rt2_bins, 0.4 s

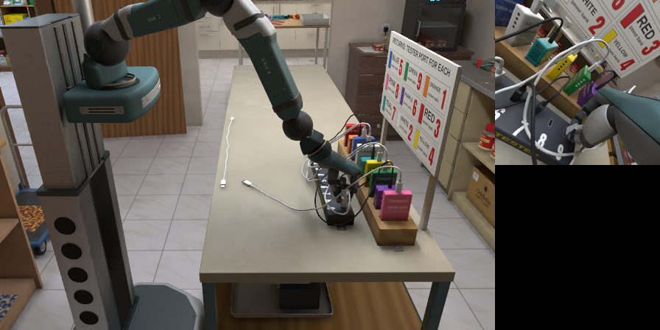R 682 -143 66, 8 -10 -99, 99 -14 9, 2, tips 10 34 124, 16 57 127, 6 45 63. Base. Camera 464 -1083 639, -4 89 -45, 100 3 -1

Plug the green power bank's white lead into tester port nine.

0 128 128 125 141 126 114 255 128 129 127 128 127 127 128 128 128 128 128 128
